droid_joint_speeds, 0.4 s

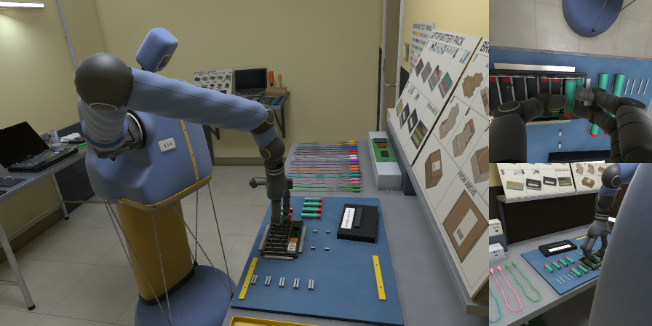R joints 120 27 -121 117 -54 21 65, 657 -34 853, -6 16 -99, -40 90 17, 10, tips 0 -18 159, 15 15 160, -15 15 160. Torso joints 527. Base. Camera 1242 -868 1454, -61 71 -36, 78 62 -10

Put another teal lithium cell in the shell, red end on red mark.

[-0.01, 0.00, 0.00, -0.01, 0.00, -0.01, -0.01, 1.00, 0.000, 0.000, 0.000, 0.000, 0.000, 0.000, 0.000, 0.000, 0.000, -0.001, 0.000, 0.000, -0.002]
